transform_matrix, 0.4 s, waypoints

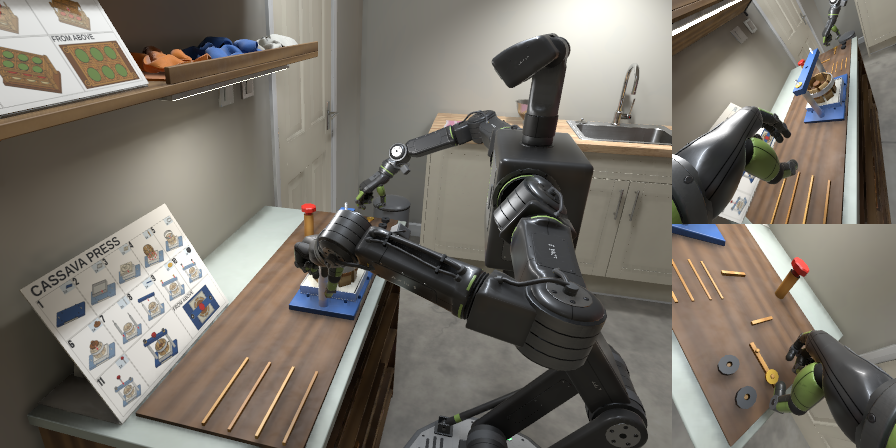R 467 -490 53, 1 1 -100, 87 50 1, 22, tips 17 22 106, 17 73 108, 6 44 74, -10 40 66, -21 39 59. L 391 332 238, 15 -21 -97, -56 79 -26, 35, tips 15 -22 124, 24 -72 125, 6 -72 125, -10 -40 66, -21 -39 60. Base. Camera 164 1076 699, 24 -88 -40, -96 -27 0
right matrix: -0.500 0.866 0.007 0.467 0.866 0.500 0.007 -0.490 0.003 0.010 -1.000 0.053; gripper: 0.022; thumb: 0.017 0.022 0.106; index: 0.017 0.073 0.108; middle: 0.006 0.044 0.074; ring: -0.010 0.040 0.066; little: -0.021 0.039 0.059
left matrix: -0.817 -0.557 0.147 0.391 -0.576 0.789 -0.213 0.332 0.003 -0.259 -0.966 0.238; gripper: 0.035; thumb: 0.015 -0.022 0.124; index: 0.024 -0.072 0.125; middle: 0.006 -0.072 0.125; ring: -0.010 -0.040 0.066; little: -0.021 -0.039 0.060
base: 0.000 0.000 0.000

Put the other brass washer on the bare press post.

right matrix: -0.500 0.866 0.008 0.468 0.866 0.500 -0.003 -0.490 -0.007 0.005 -1.000 0.018; gripper: 0.020; thumb: 0.017 0.024 0.106; index: 0.017 0.070 0.108; ring: -0.010 0.040 0.065; little: -0.021 0.038 0.059
left matrix: -0.817 -0.557 0.146 0.391 -0.576 0.789 -0.214 0.332 0.004 -0.259 -0.966 0.238; gripper: 0.036; thumb: 0.015 -0.021 0.125; index: 0.024 -0.073 0.126; little: -0.021 -0.039 0.059
